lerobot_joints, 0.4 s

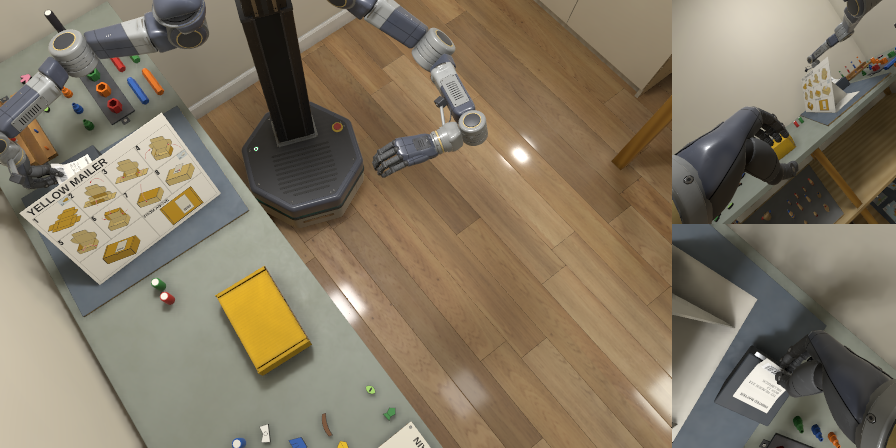R joints 89 86 -81 38 82 -95 20, 271 -684 1001, -21 61 -77, 25 -73 -64, 0, tips 15 42 123, 21 53 125, 4 53 124, -13 50 122, -27 56 109. L joints 47 62 -55 58 125 -93 -80, 530 186 1071, 2 -64 -77, -2 77 -64, 40, tips 15 -19 124, 21 -74 125, 4 -74 125, -13 -74 121, -27 -77 110. Torso joints 620. Base. Camera 1130 -38 2372, -34 4 -94, 26 96 -5
{"right_j1.pos": 89.0, "right_j2.pos": 86.1, "right_j3.pos": -81.0, "right_j4.pos": 38.4, "right_j5.pos": 81.6, "right_j6.pos": -95.0, "right_j7.pos": 20.0, "right_grip.pos": 0, "right_thumb_x.pos": 15.4, "right_thumb_y.pos": 41.9, "right_thumb_z.pos": 122.9, "right_index_x.pos": 20.5, "right_index_y.pos": 52.5, "right_index_z.pos": 124.7, "right_middle_x.pos": 3.9, "right_middle_y.pos": 53.3, "right_middle_z.pos": 124.5, "right_ring_x.pos": -12.8, "right_ring_y.pos": 49.6, "right_ring_z.pos": 121.6, "right_little_x.pos": -27.1, "right_little_y.pos": 55.8, "right_little_z.pos": 109.0, "left_j1.pos": 47.3, "left_j2.pos": 61.9, "left_j3.pos": -55.0, "left_j4.pos": 58.4, "left_j5.pos": 124.7, "left_j6.pos": -92.9, "left_j7.pos": -80.0, "left_grip.pos": 42, "left_thumb_x.pos": 14.9, "left_thumb_y.pos": -19.4, "left_thumb_z.pos": 124.4, "left_index_x.pos": 20.7, "left_index_y.pos": -74.3, "left_index_z.pos": 125.0, "left_middle_x.pos": 4.0, "left_middle_y.pos": -74.5, "left_middle_z.pos": 124.9, "left_ring_x.pos": -12.9, "left_ring_y.pos": -74.5, "left_ring_z.pos": 121.3, "left_little_x.pos": -27.3, "left_little_y.pos": -77.0, "left_little_z.pos": 109.6, "t1.pos": 619.8, "forward.pos": 0.0, "left.pos": 0.0, "turn_left.pos": 0.0}

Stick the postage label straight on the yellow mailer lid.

{"right_j1.pos": 93.8, "right_j2.pos": 90.9, "right_j3.pos": -80.1, "right_j4.pos": 48.1, "right_j5.pos": 85.4, "right_j6.pos": -100.5, "right_j7.pos": 25.2, "right_grip.pos": 0, "right_thumb_x.pos": 16.4, "right_thumb_y.pos": 53.4, "right_thumb_z.pos": 118.3, "right_index_x.pos": 20.5, "right_index_y.pos": 45.4, "right_index_z.pos": 121.7, "right_middle_x.pos": 3.9, "right_middle_y.pos": 49.3, "right_middle_z.pos": 122.4, "right_ring_x.pos": -12.8, "right_ring_y.pos": 49.1, "right_ring_z.pos": 121.7, "right_little_x.pos": -27.2, "right_little_y.pos": 55.5, "right_little_z.pos": 108.5, "left_j1.pos": 47.2, "left_j2.pos": 61.9, "left_j3.pos": -55.0, "left_j4.pos": 58.4, "left_j5.pos": 124.7, "left_j6.pos": -92.9, "left_j7.pos": -80.0, "left_grip.pos": 42, "left_thumb_x.pos": 15.1, "left_thumb_y.pos": -19.7, "left_thumb_z.pos": 124.3, "left_index_x.pos": 20.7, "left_index_y.pos": -74.1, "left_index_z.pos": 125.0, "left_middle_x.pos": 4.0, "left_middle_y.pos": -74.0, "left_middle_z.pos": 124.8, "left_ring_x.pos": -12.8, "left_ring_y.pos": -73.9, "left_ring_z.pos": 121.2, "left_little_x.pos": -27.2, "left_little_y.pos": -76.5, "left_little_z.pos": 109.6, "t1.pos": 619.9, "forward.pos": -0.1, "left.pos": -0.2, "turn_left.pos": 0.0}
